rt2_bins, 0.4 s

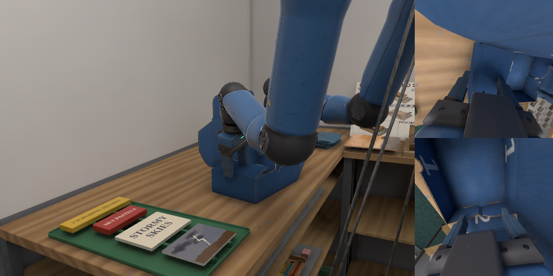R 516 -256 82, 2 -1 -100, 99 12 2, 79. L 487 -37 91, 20 -23 -95, 10 -96 25, 63. Base. Camera -187 681 394, 72 -66 -21, -68 -74 -3

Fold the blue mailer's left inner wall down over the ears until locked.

0 128 128 128 128 128 128 38 140 138 93 155 71 137 84 128 128 128
